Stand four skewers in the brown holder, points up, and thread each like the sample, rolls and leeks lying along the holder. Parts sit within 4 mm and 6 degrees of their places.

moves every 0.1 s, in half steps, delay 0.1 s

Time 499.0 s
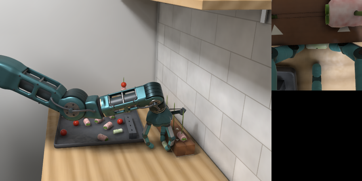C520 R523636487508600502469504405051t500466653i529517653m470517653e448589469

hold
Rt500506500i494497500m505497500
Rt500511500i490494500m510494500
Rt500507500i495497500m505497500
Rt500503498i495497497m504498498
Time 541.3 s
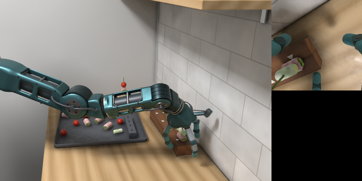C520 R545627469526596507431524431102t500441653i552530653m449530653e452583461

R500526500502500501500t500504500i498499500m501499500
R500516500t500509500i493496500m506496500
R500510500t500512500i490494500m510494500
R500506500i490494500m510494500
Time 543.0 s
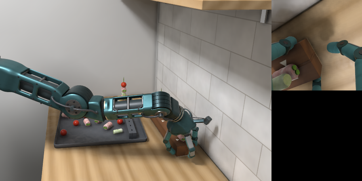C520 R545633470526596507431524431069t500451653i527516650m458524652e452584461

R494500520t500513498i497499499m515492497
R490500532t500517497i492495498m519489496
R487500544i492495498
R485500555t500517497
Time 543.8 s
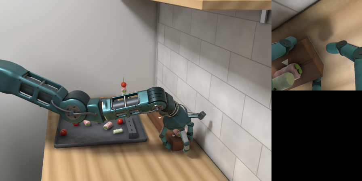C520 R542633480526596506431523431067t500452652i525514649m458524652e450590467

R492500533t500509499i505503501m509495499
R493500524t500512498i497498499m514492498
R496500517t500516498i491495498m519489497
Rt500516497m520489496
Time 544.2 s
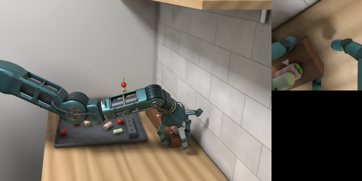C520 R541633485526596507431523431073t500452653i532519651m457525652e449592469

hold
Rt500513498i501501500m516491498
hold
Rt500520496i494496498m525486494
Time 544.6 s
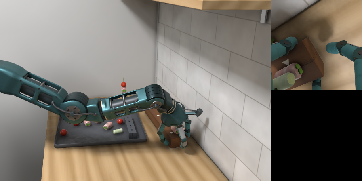C520 R541633485526596507431523431066t500452653i524514649m458524652e449592470

Rt500525494i487493495m531483491
R496500517m531483491
R495500521503498499500m530483491
R491502530506498499500i498499499m530483491
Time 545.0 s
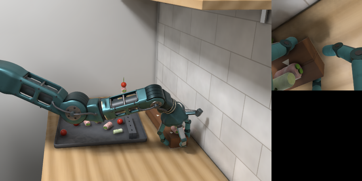C520 R541633485525596506431523431059t500453653i516509646m458524652e449592470

R491502538508498498500
R490502544510498500500
R490502544507498500500
R489502548507498500500
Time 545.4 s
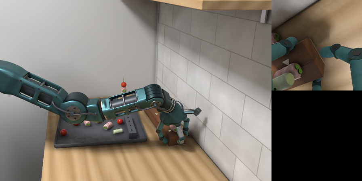C520 R540633489525596510431525432057t500453652i514508645m458524652e448593471

R489500553
R488500557
R486500560504500498500i501500501m531484491
R486500560m531484491
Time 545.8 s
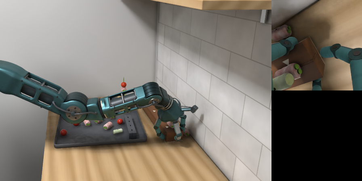C520 R538633498524596512432526431057t500453652i514508645m458524652e447594475

R486500560m531484491
R486500560m531484491
R485500562m531484492
R485500562m531484491
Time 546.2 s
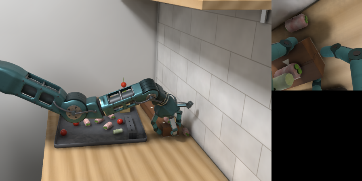C520 R535633508524596513432526431058t500453652i514508646m458524652e446596480

R486500560m531484491
R486500560m531484491
R486500560m531484491
R486500560m531484491
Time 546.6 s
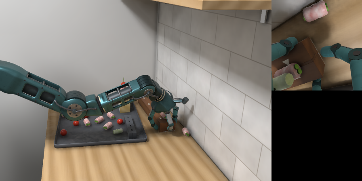C520 R533633518524596513432526431058t500453652i514508646m458524652e444597485

R486500556m531485491
R489500545m531485491
R492500533m531485491
Rm531485491
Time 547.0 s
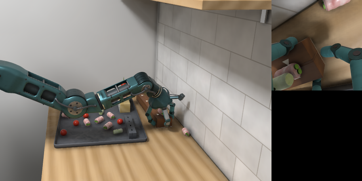C520 R531633527524596513432526431058t500453652i514508646m458524652e443597490

Rm531485491
Rm531485491
Rm531485491
Rt500519496m524488495
R499500509t500507499m508496499
R499500504t500499500m499500500
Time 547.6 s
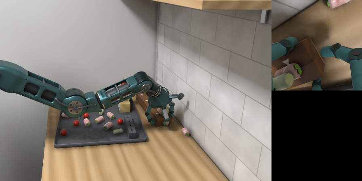C520 R531633528524596513432526431058t500453652i514508646m458524652e443597490

R501500503t500499500i501501500
R500500500t500499500i502501500m499501500
Rt500498500i503502500m499501500
Rt500495500i508505502m496502500
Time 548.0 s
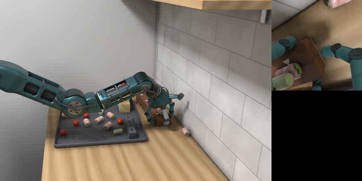C520 R531633528524596514432527432062t500450653i515509646m456526652e443597490

Rt500489499i521512505m490506500
Rt500485500i531518506m486508500
R501500498t500486500i532518504m487508500
Rt500493500m493504500
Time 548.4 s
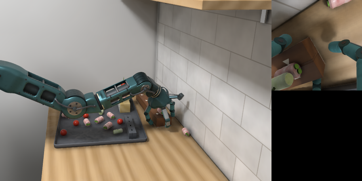C520 R531633528524596514432527432090t500439652i534519651m447531652e443598490

R500500500t500499500i512507500m499501500
Rt500502500m502499500
R500494500t500502500m503498500
R500486500
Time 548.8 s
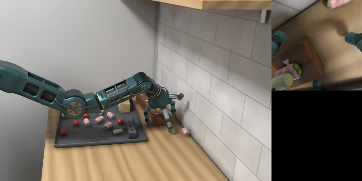C520 R531633528524596514432527432116t500433652i555532652m441534652e443598490

R500468500
R500448500
R503444492499502502500
R507458478499508504500
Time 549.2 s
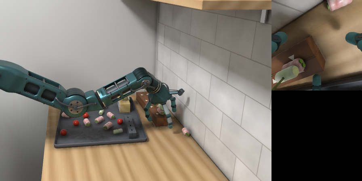C520 R531627528525596514432527432114t500435652i556532652m443533652e444596490

R515478460499516509500
R524492436497526515500
R527508424498530518500
R527528424499530516500
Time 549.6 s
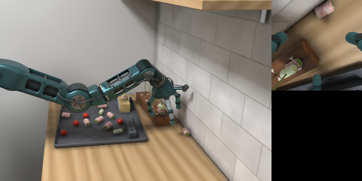C520 R534621519520597510423522440114t500435652i556532652m443533652e448590488

R520536441497524512500
R511530466497514508500
R506518485
R503510495
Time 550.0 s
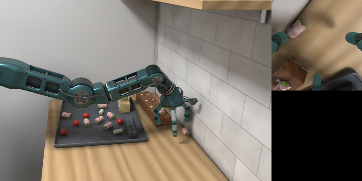C520 R537627507511599507412513454113t500435653i556532652m443533652e451584484

hold
hold
R506518502499502502500
R508530503
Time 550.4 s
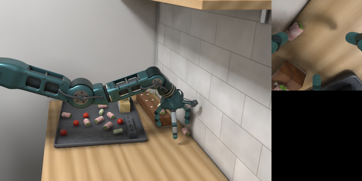C520 R538628506512599506412513454113t500435653i556532652m443533652e451584483

R508530503t500498500
R508526503
R508518503t500497499
R506514502t500496499
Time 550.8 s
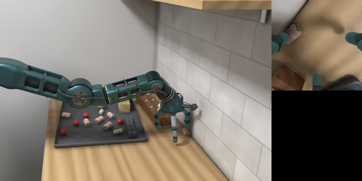C520 R538633506513599507412515455112t500437653i556532652m443533652e451585483

R502510501t500495499
R497508501t500494499
R493504503
R490500500t500495499
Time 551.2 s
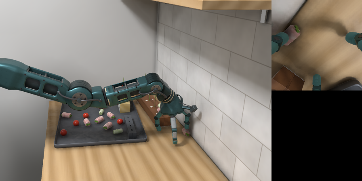C520 R538634506513599507412515455113t500436652i556532652m443533652e450587483

R487500501
R486500500
R487500501t500502501
R488502499t500503501
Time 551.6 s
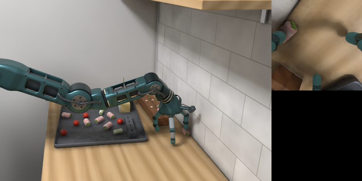C520 R536634506511599506412513455116t500431652i556532652m443533652e449589483

R493494500
R498484499
R500484500
R500494500
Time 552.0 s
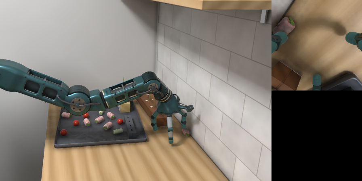C520 R534632506511599506412513455114t500434653i556532652m443533652e448591483

hold
hold
R510500500
R517500500
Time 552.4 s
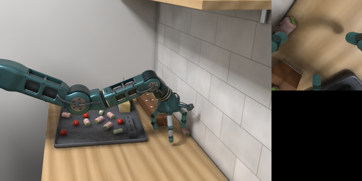C520 R534632506511599506412512455114t500434653i556532652m443533652e448590483

R519502501
R518506502
R513508502501500498500
R509508501
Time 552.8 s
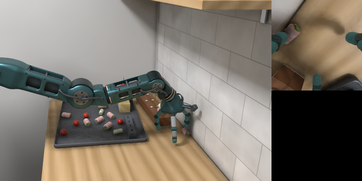C520 R538632506511599506412513455112t500436653i556532652m443533652e451585483

R507510500
R507510500
R504510501t500497499
Rt500496499
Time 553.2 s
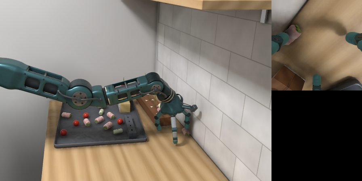C520 R538633506514599507412515454112t500437653i556532652m443533652e451586483

Rt500495499
Rt500495499
hold
R502504501501500503500t500494499
R500502500501500498500
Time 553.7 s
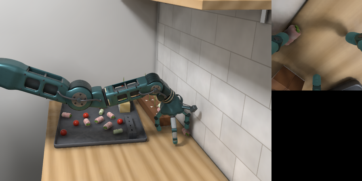C520 R538634506514599507412515455112t500437652i556532652m443533652e451586483

R499504502503502495500t500494499
R499504502503502495500t500494499
R502506501502500497500t500493499
R503506502t500494500
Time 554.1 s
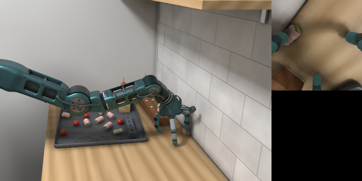C520 R538634506517598509413519455113t500435652i556532652m443533652e448591482

hold
hold
R500504500
R497504501
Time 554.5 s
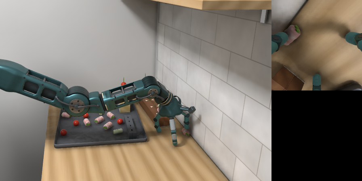C520 R538635506518598510413520455113t500436652i556532652m443533652e448592482

Rt500494499
hold
hold
R499500502t500496500
R496500502
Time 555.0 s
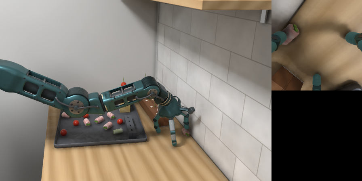C520 R537635506518598509413520455115t500433652i556532652m443533652e447593482

R494500501t500497500
R494500501t500499500
R491500499t500501500
R488500499t500504500
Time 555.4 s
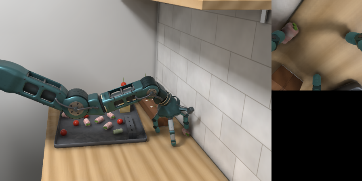C520 R536635506518598509413520455117t500430652i556532652m443533652e447594482

R487502498
R488502499t500503500
R489502498
R491500499
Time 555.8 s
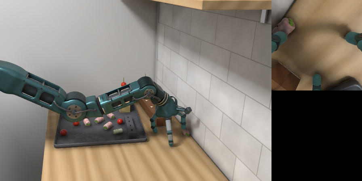C520 R534635506518598509413520455114t500434652i556532652m443533652e445597482

hold
hold
hold
R506494502499500502500
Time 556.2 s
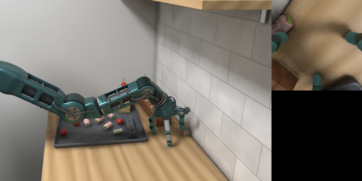C520 R533635505518598509413520455114t500434652i556532652m443533652e444598482

R512488501498500506500
R518488502497500508500
R519494501497500505500
R513500502498500503500
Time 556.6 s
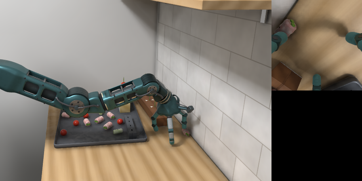C520 R536633506513599507412515455114t500434652i556532652m443533652e449591483

R506504502
R502506501
R500506500
hold
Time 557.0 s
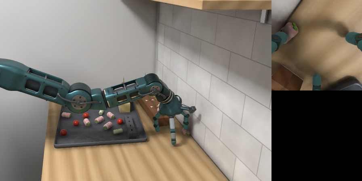C520 R537634506512599507412514455114t500434652i556532652m443533652e449589483

hold
hold
R498502499
R496502499
R491502499
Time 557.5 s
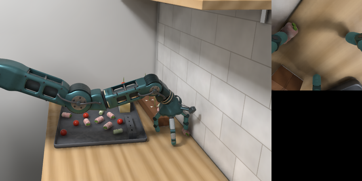C520 R537635506513599507412515455114t500434652i556532652m443533652e449589483

R489502498
R488502499
R488504499t500502500
R488504499
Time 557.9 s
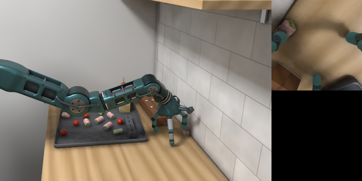C520 R535635506513599507412515455114t500434652i556532652m443533652e448592482

R491504499t500502501
R493504500
hold
hold
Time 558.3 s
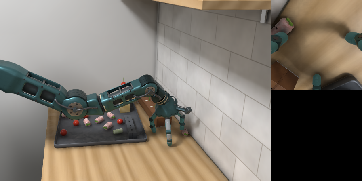C520 R533635505513599507412515455113t500435653i556532652m443533652e446595482

hold
hold
Rt500499499
R498502499
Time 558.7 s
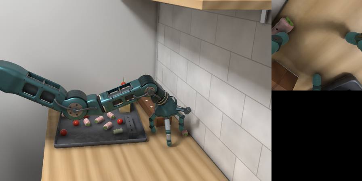C520 R532635505513599507412515455113t500436653i556532652m443533652e446595482

R498500499
R498496499t500499500
R500488500t500499500
R506484502
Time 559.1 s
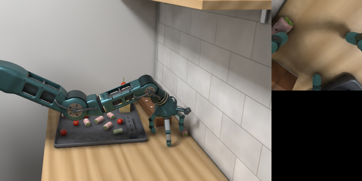C520 R532635505513599507412515455113t500435652i556532652m443533652e446596482

R515486503
R518492502
R518498502
R514500500
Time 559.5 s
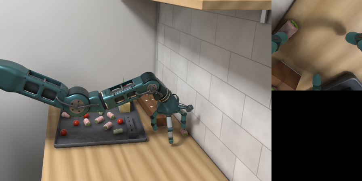C520 R534633506512599507412514455114t500435652i556532652m443533652e448592483

hold
hold
hold
R502506501
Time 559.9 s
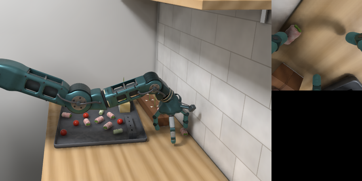C520 R536633506513599507412514455114t500435652i556532652m443533652e449589483

R503510502
R503510502
R502508501
R497504501
